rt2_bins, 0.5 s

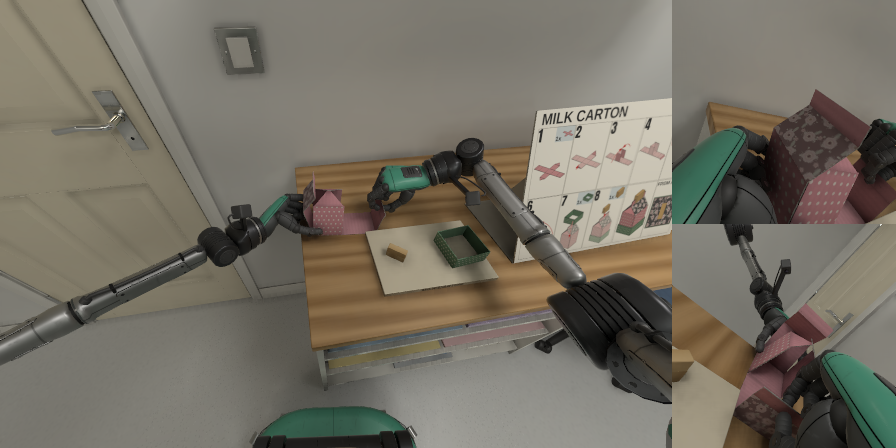R 552 -112 39, 3 44 -90, -7 90 44, 0, tips 18 37 106, 19 50 108, 7 45 62, -10 42 56, -22 42 51. L 540 28 32, 9 -91 -40, -99 -3 -16, 45, tips 14 -7 124, 15 -91 126, 7 -43 70, -10 -41 62, -21 -40 56. Base. Head -2 41. Camera 140 -3 450, 67 -2 -74, -3 -100 0

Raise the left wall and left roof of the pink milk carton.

0 128 128 126 128 128 128 255 128 128 128 128 128 128 128 128 128 128 128 128 128 128 128 127 128 128 128 128 115 139 128 128 128 128 128 128 128 128 128 128 128 128 128 128 128 128 128 128 128 128
